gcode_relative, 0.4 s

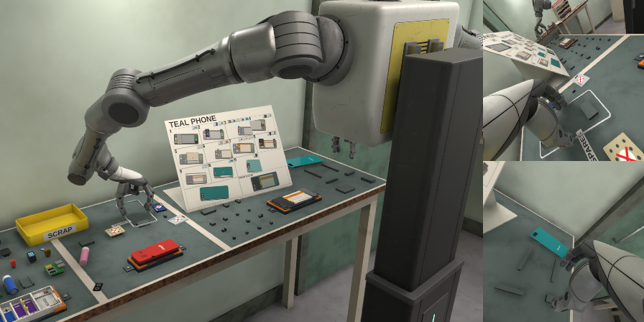R 446 -470 93, -1 0 -100, 97 -25 -1, 63, tips 12 11 134, 26 91 136, 7 91 136, -11 43 72. L 636 305 34, 0 -1 -100, 13 99 -1, 56, tips 13 -17 134, 25 -87 135, 7 -90 135, -11 -46 60. Base. Camera -518 901 697, 69 -62 -37, -66 -75 2

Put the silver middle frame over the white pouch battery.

T1 G91 G1 X0.0 Y0.3 Z0.2
T2 G91 G1 X-0.4 Y-0.5 Z9.4 A0.0 B0.0 C0.0 S41.5
